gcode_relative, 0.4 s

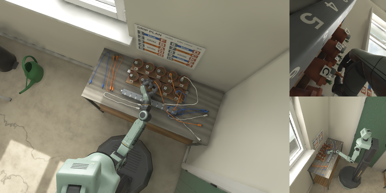R 683 -31 112, 93 -36 -8, 37 93 6, 7, tips 21 38 127, 24 74 130, 8 53 78, -14 50 69. Base. Camera 231 -148 1519, 22 10 -97, 38 -92 0

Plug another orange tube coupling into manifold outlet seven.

G91 G1 X-6.9 Y2.1 Z3.2 A0.0 B0.0 C0.0 S12.5
M100 (thumb) 0.9 -1.0 0.8
M100 (index) -0.1 1.9 0.0
M100 (middle) 0.0 -0.4 7.1
M100 (ring) 0.1 -1.0 6.5
